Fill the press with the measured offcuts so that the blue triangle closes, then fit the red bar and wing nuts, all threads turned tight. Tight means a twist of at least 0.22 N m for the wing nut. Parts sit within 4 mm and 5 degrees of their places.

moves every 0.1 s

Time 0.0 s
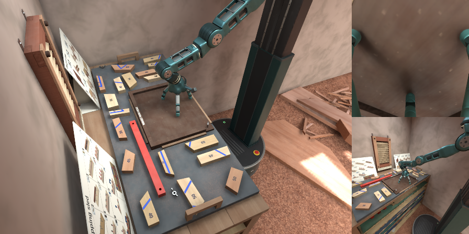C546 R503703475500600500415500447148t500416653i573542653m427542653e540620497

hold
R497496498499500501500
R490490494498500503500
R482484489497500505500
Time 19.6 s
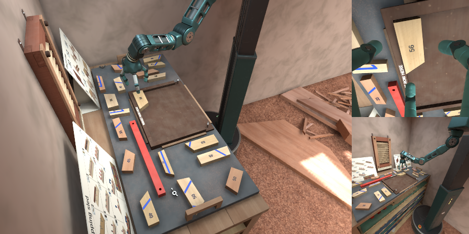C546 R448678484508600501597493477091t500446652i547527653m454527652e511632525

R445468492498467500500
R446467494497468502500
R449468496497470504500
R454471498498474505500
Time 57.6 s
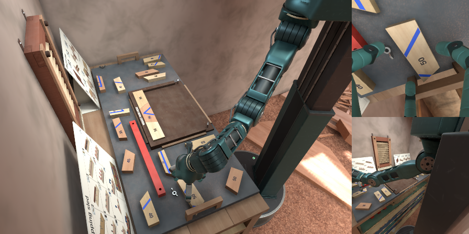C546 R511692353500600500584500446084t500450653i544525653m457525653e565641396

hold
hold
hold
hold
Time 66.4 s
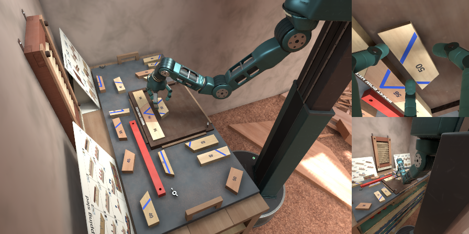C546 R480695470503600500579498439072t500456652i538522653m462522652e553663457

R533501508500500501500t500502500
R533500508500500501500t500506499i493496499m507496499
R529501507500500501500t500501500i498499500m501499500
R519505504t500505499i494497499m506497499
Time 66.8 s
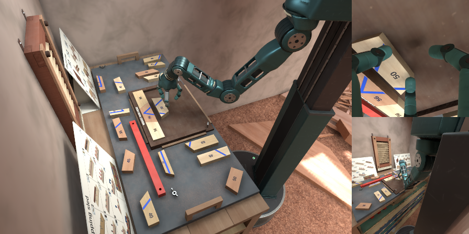C546 R493695473500600500579500439061t500461652i533519652m466519652e564671458

R510511502t500498500i502501500m499501500
R504514501
R500514500
R496508498
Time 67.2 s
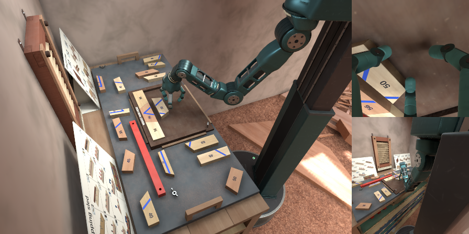C546 R496699474501600500579500439062t500460652i534520652m466519652e568673458

R491503496
R487500495
R486500494
R487499494m499500501
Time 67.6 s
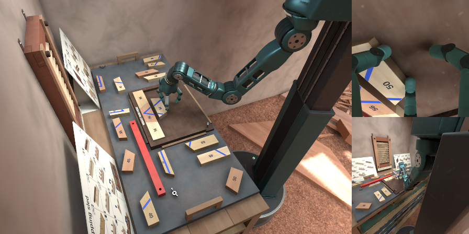C546 R491701472501600500579500439064t500460652i535520652m466520652e565671458

R489500495
R492500497
R495500498
hold
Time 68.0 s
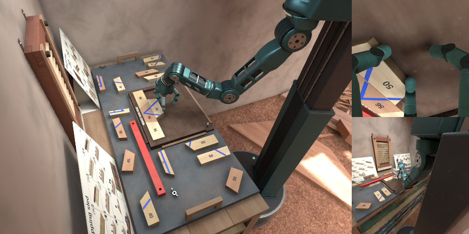C546 R488701470501600500579499439064t500460652i535520652m466520653e562670457

hold
hold
R503499501m498501500
R506496503
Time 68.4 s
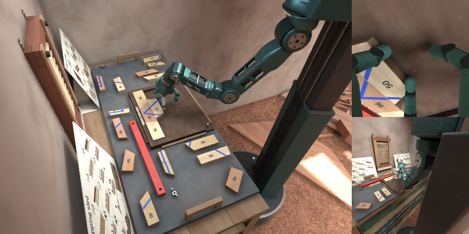C546 R488700470501600500579500439064t500460652i535520652m466520653e562670457

R507489504
R506481501t500497501i503502501m497502500
R508475492500499501500t500491501i508504501m493504500
R510474483500498502500t500491500i508505500m492505500
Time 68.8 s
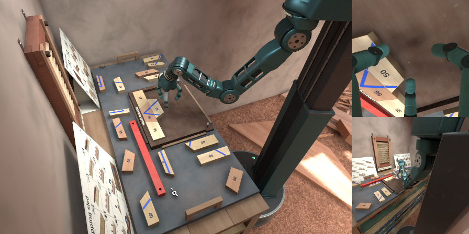C546 R492692469499600500580501439074t500454653i539523653m461523653e562670457

R512483479500497502500
R512493479500497502500
R508499487t500499500
hold
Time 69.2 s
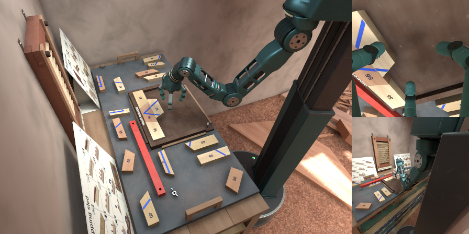C546 R495689462496600501581503442084t500450652i543525652m457525653e565671454

hold
hold
hold
B500500502
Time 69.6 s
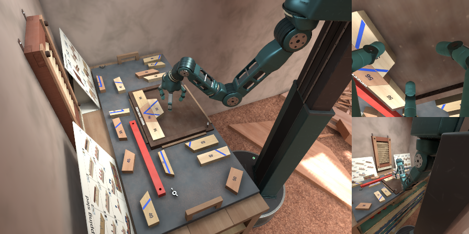C546 R495689462497600500581503442084t500450652i543525652m456525653e564671454

B501500509
B502500522
B503500538
B504500552
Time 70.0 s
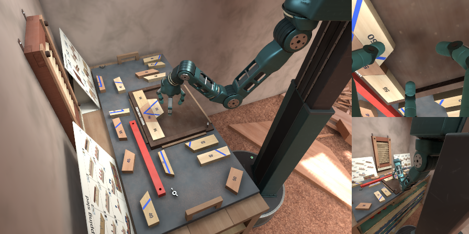C546 R494689452497600500586503448084t500450652i544525652m456525653e564671450

R500500498 B506500563
B506500570
B506500573
R500500499 B506500573
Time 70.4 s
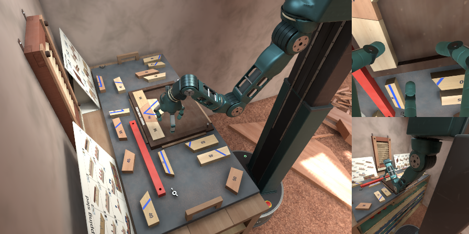C546 R494689428497600499593503464084t500450652i544525652m456525653e564671437

B506500570
R500500500 B506500563
B505500551
R500500501 B504500537
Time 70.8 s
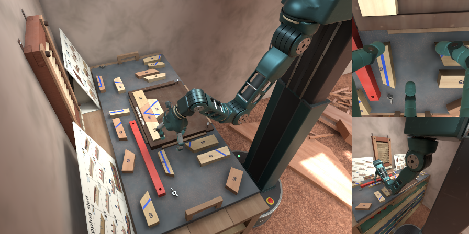C546 R500689402497600499599503483084t500450652i543525652m456525653e565671425

B502500522
R500499502 B498500508
B487500500
R500499502 B471500498
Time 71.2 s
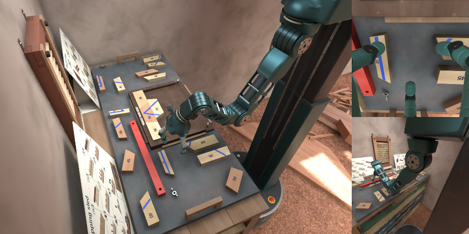C546 R503689399498600499599502486084t500450652i543525652m456525653e568671424

B456500498
B448500499
B448500499
B455500499
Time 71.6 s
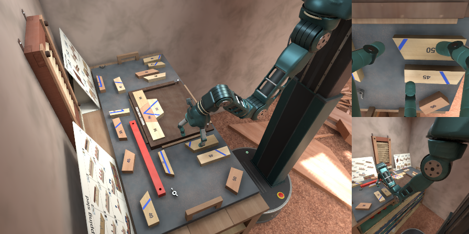C546 R524688409497600499599503486084t500450652i544525652m456525653e586671432

B468500499
B485500500
R496503498500500499500
hold
